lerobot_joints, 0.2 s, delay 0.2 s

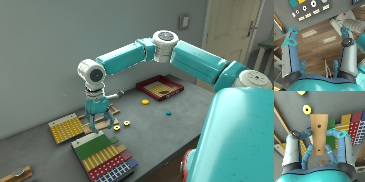R joints 106 38 -87 85 108 -82 -33, 493 -81 88, 0 0 -100, -15 99 1, 50, tips 0 -32 123, 31 0 122, 0 31 123, -32 0 123. L joints 119 78 -78 85 -62 115 -52, 429 358 320, 0 0 -100, 0 -100 0, 126, tips 0 73 123, 73 0 123, 0 -73 123, -73 0 123. Torso joints 362. Base. Camera 118 292 519, 43 -75 -50, -88 -48 -4
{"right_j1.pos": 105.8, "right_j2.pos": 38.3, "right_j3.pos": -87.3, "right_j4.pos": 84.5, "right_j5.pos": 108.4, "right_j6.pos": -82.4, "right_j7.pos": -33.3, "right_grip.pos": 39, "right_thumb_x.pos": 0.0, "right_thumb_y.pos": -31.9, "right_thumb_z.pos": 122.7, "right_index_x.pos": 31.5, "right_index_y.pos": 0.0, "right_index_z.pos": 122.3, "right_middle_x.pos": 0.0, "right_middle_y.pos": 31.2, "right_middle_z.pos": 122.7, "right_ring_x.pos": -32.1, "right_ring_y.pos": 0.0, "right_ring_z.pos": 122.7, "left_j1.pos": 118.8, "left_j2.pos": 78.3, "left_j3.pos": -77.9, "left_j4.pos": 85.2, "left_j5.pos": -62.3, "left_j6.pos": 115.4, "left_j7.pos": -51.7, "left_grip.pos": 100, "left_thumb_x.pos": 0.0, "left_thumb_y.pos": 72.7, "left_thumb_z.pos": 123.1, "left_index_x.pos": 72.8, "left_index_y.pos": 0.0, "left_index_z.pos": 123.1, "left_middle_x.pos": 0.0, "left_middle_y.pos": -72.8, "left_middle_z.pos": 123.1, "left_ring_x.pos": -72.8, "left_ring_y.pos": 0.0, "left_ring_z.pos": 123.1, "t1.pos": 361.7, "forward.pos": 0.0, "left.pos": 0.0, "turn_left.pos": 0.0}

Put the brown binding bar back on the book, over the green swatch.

{"right_j1.pos": 103.9, "right_j2.pos": 27.1, "right_j3.pos": -86.0, "right_j4.pos": 65.7, "right_j5.pos": 106.1, "right_j6.pos": -84.6, "right_j7.pos": -51.3, "right_grip.pos": 28, "right_thumb_x.pos": 0.0, "right_thumb_y.pos": -24.3, "right_thumb_z.pos": 120.7, "right_index_x.pos": 20.8, "right_index_y.pos": 0.0, "right_index_z.pos": 119.2, "right_middle_x.pos": 0.0, "right_middle_y.pos": 19.8, "right_middle_z.pos": 119.3, "right_ring_x.pos": -20.6, "right_ring_y.pos": 0.0, "right_ring_z.pos": 119.5, "left_j1.pos": 118.8, "left_j2.pos": 78.2, "left_j3.pos": -77.9, "left_j4.pos": 85.2, "left_j5.pos": -62.3, "left_j6.pos": 115.4, "left_j7.pos": -51.6, "left_grip.pos": 100, "left_thumb_x.pos": 0.0, "left_thumb_y.pos": 72.7, "left_thumb_z.pos": 123.1, "left_index_x.pos": 72.8, "left_index_y.pos": 0.0, "left_index_z.pos": 123.1, "left_middle_x.pos": 0.0, "left_middle_y.pos": -72.8, "left_middle_z.pos": 123.1, "left_ring_x.pos": -72.8, "left_ring_y.pos": 0.0, "left_ring_z.pos": 123.1, "t1.pos": 361.7, "forward.pos": 0.0, "left.pos": 0.0, "turn_left.pos": 0.0}
